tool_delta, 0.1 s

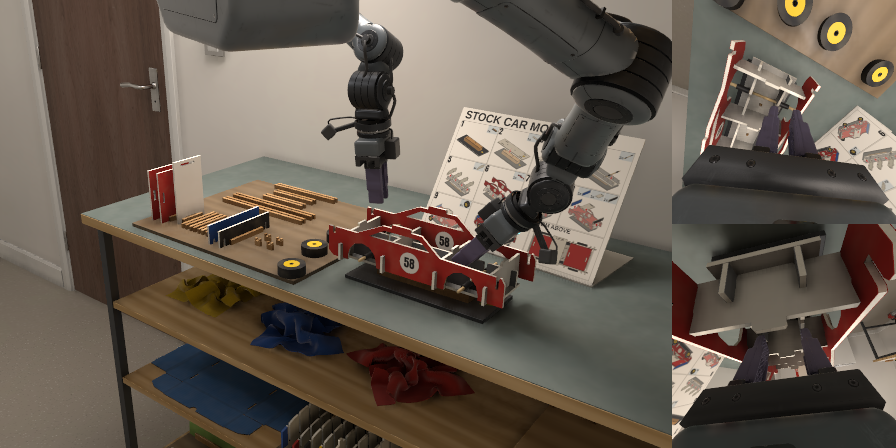R 240 517 1164, -51 76 40, -61 0 -79, 46. L 84 454 1318, 10 100 2, 37 -6 93, 18. Base. Camera 610, 0 37 93, 100 0 0

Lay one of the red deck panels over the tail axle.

R503501504500501500500 L551497499497496486500 B500500500
